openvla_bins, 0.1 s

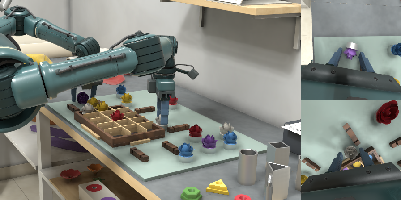R 35 49 1463, -3 96 29, 14 29 -95, 52. L -227 -8 1693, -16 71 68, 96 -6 28, 52. Base. Camera 514, 2 -96 -29

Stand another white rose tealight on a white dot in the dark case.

128 128 128 129 128 127 84 128 128 128 128 128 128 84 128 128 128
